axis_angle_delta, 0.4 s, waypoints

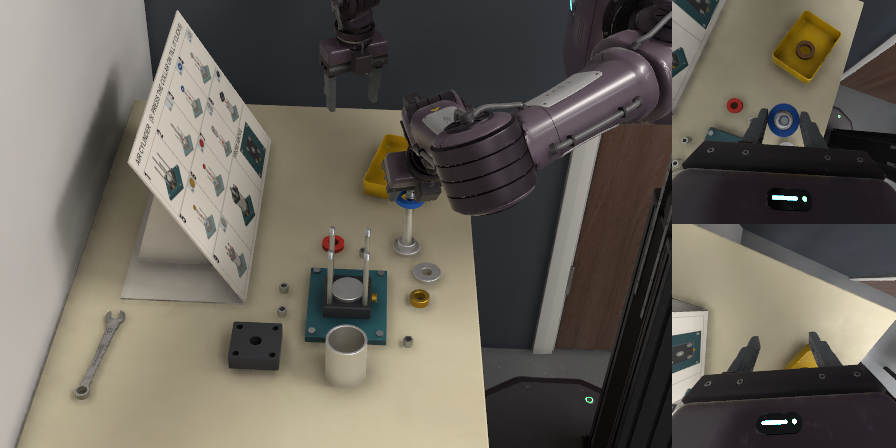R 448 -284 935, 0 0 -100, -91 -42 0, 70. L 349 18 971, 14 -51 -85, -97 -26 0, 45. Base. Camera 424 1305 1995, 2 -76 -65, -100 -4 2

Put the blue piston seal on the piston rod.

right position: 0.0 0.1 0.0; rotation: -0.88 0.47 0.13 0.1
left position: 0.0 0.0 -7.0; rotation: 0.00 0.54 0.84 0.2; gripper: 4.4
base: 0.0 0.0 0.0
